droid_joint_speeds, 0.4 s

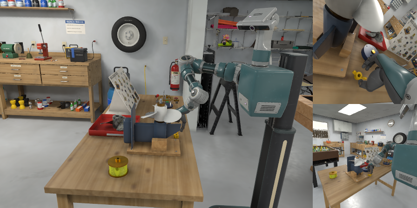R joints 96 32 -116 134 47 -91 127, 415 -52 51, -1 1 -100, 95 -32 -1, 37, tips 15 21 124, 24 73 125, 6 73 125, -10 40 66, -21 39 60. Torso joints 637. Camera 489 1075 557, 3 -95 -31, -100 -4 3

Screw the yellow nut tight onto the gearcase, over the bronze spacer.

[-0.06, -0.03, -0.04, -0.05, -0.05, -0.01, 0.02, 0.61, 0.000, 0.000, 0.000, 0.000, 0.000, 0.000, 0.000, 0.000, 0.000, 0.000, 0.000, 0.000, 0.000, 0.000, 0.000, 0.000]
